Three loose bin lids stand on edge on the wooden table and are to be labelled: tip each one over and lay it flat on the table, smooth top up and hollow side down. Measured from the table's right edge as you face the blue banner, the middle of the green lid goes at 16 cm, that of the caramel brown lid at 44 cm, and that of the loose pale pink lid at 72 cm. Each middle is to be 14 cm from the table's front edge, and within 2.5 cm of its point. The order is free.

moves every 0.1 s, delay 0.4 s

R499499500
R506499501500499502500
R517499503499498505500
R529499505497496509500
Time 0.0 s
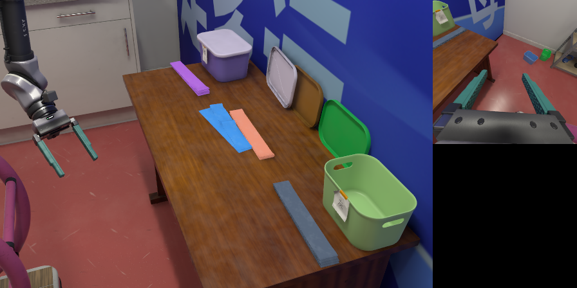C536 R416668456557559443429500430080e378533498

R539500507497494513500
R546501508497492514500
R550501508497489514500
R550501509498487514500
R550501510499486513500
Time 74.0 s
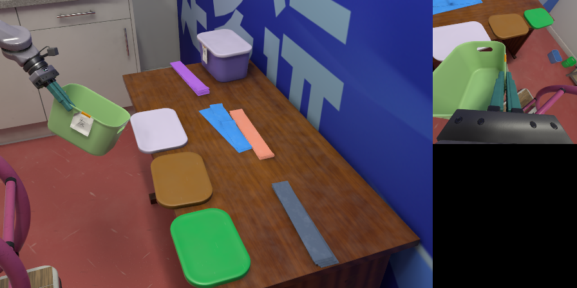C536 R386679542560573468471482406004e276573537

R547500470504505492500
R546505466504505492500
R546505466503505492500
R546505466503505492500
R546505466504506491500
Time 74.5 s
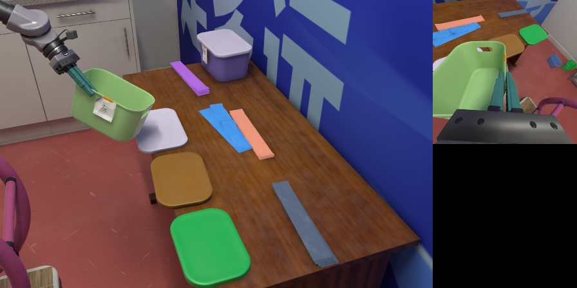C536 R410664537564569467465488407004e288567539

R546504466504506491500
R546504466504505492500
R546505466504505492500
R545505466504505492500
R545504466503506492500
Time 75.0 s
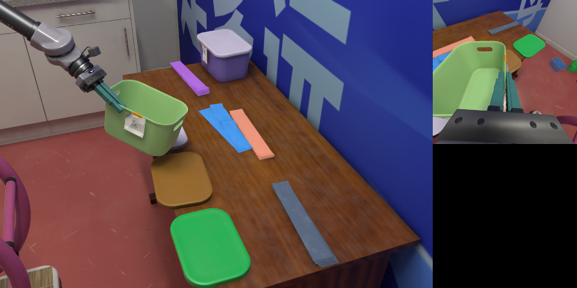C536 R434668519570561464454499411004e305576547

R546504467503506492500
R546504467504505491500
R546504466504505491500
R545504466504505492500
R545505466504506492500
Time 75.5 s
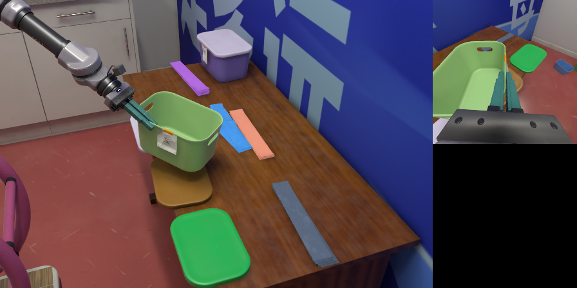C536 R458671501574553459446511416004e328587550

R546505468504505491500
R547505469504505492500
R547506471505505492500
R548507472505505492500
R549508475505505493500
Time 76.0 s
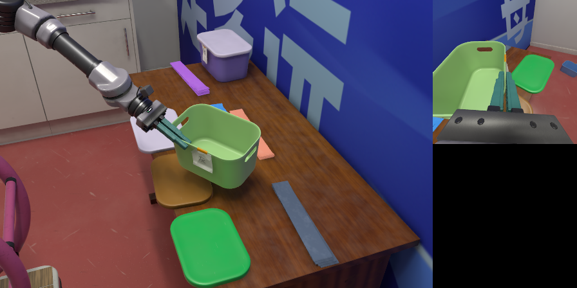C536 R483674484577545455441525423004e352600548

R549509477506505493500
R550510479507505493500
R551511480507505493500e537538468
R551510480507505493500e536541463
R551511481507504493500
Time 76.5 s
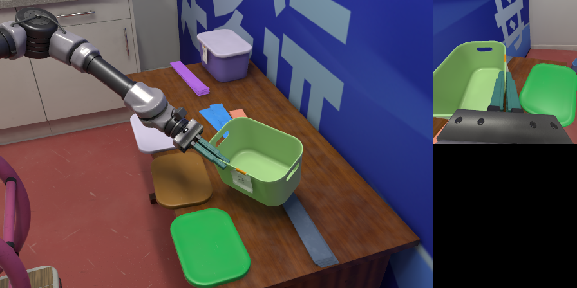C536 R508679469578539451438538432004e375615538

R550510481506504493500
R548510482506504494500
R542509485506503494500
R536507488505503495500
R527505492504502496500
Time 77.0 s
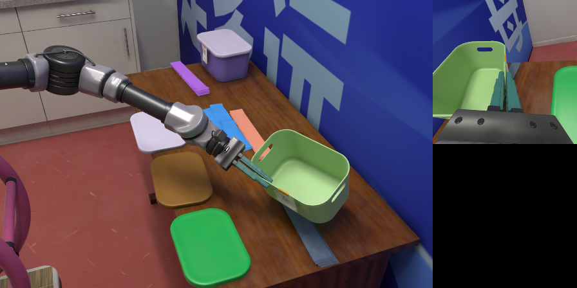C536 R535686457577536447437553444004e395634520

R519502494503501497500
R510500497
hold
R500497501500500499500
R499497501
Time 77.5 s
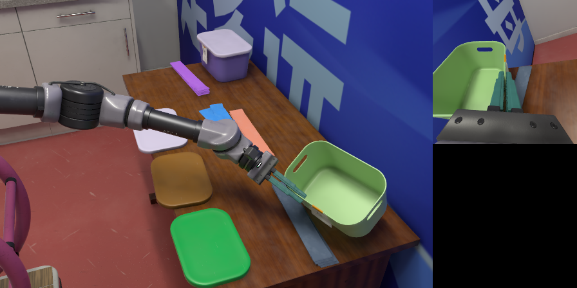C536 R554691450576535445438562452004e411646494

hold
R499498500
hold
R498497500
R498496501
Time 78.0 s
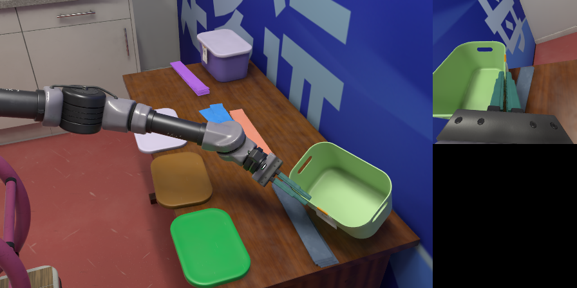C536 R556691449576535445438563453004e413646488

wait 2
R499498500
hold
R501501501500500498500
R504506501
R506510501
R506509501
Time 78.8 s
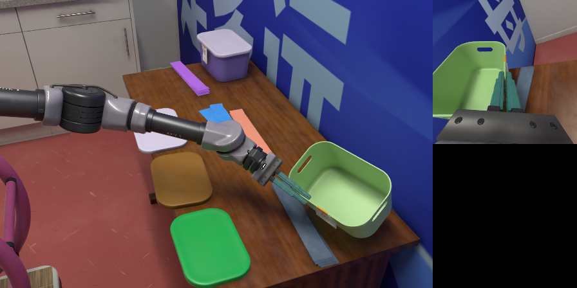C536 R556691450576535445438563453004e413646489

R504509501
R502508501
R500506501499500500528
hold
hold
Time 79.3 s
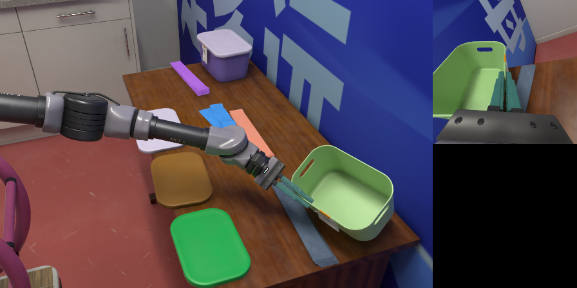C536 R558695450577534445438563453004e416648481

hold
hold
hold
R499498500
hold
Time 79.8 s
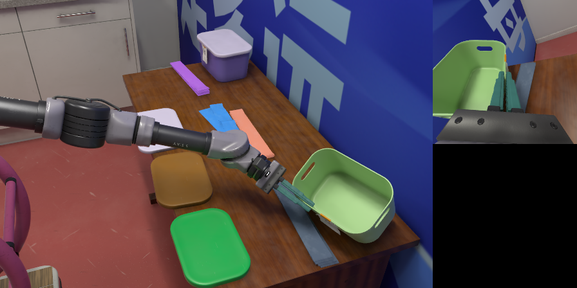C536 R559698450577533445438563453004e418647474

R501498503500498499540
R505496510500495499500
R509494515500492500518
R511494516500490500500
R512492515500489500500
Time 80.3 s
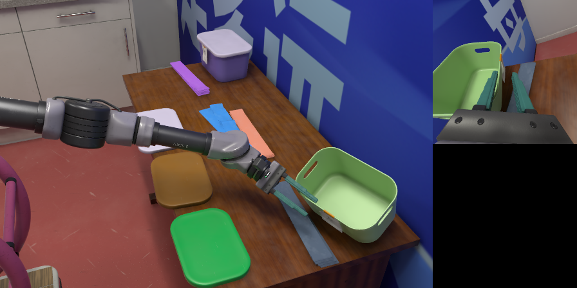C536 R559698450577533445438563452032e418647474

R512489515500488500500
R505478511500490500500
R492469505
R479468502500498499500
R472474497
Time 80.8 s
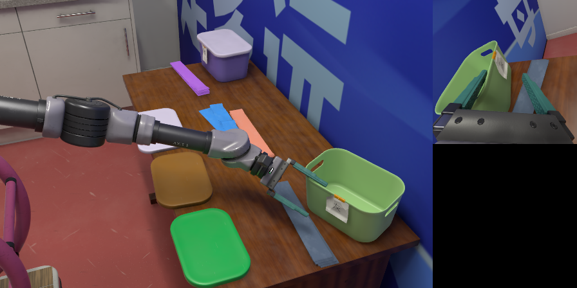C536 R564696456583533455445563445080e418647475

R472481496
R478485497
R486490497500501501500
R493495498
hold
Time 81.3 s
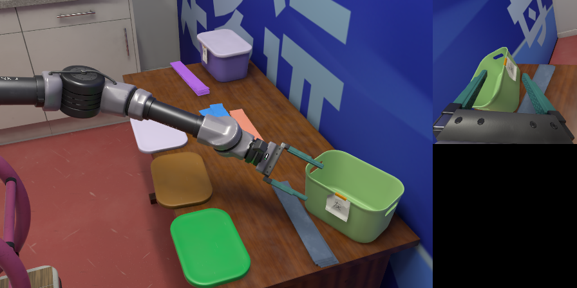C536 R560684459588532465452564439080e412635498

hold
hold
R499498500
R499498500499499500500
R499499503498497500500
